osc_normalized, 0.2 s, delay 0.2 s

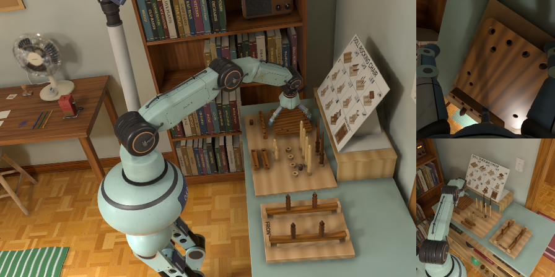R 551 469 41, -1 34 -94, 4 -94 -34, 142, tips 0 -90 142, 89 51 133, -90 52 132. Base. Camera 379 -1042 1165, -11 77 -63, 99 2 -15

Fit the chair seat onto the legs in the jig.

[0.000, 0.000, 0.005, 0.000, 0.000, 0.000, -1.00, 0.000, 0.000, 0.000, 0.000, 0.000, 0.000, 0.000, 0.000, 0.000, 0.000, 0.000, 0.000]
